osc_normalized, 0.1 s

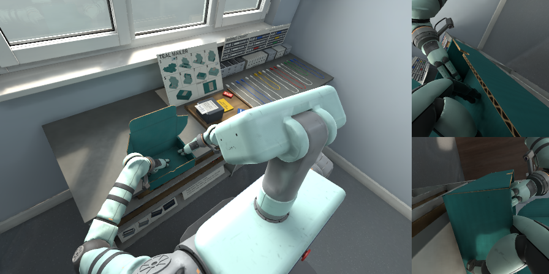R 515 -135 740, 57 4 -82, 0 100 6, 7, tips 11 28 104, 17 47 104, 3 48 104. L 495 16 733, 28 -3 -96, 3 100 -2, 81, tips 13 10 103, 18 -86 105, 3 -89 105. Base. Camera 58 243 1537, 44 -50 -75, -63 -76 14

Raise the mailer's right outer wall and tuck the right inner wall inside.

[0.000, 0.000, 0.000, 0.000, 0.000, 0.000, 1.00, 0.000, 0.000, 0.000, 0.000, 0.000, 0.000, 0.000, 0.000, 0.000, 0.000, 0.000, 0.000, 0.000, 0.000, 0.000, -0.73, 0.000, 0.000, 0.000, 0.000, 0.000, 0.000, 0.000, 0.000, 0.000, 0.000, 0.000, 0.000]
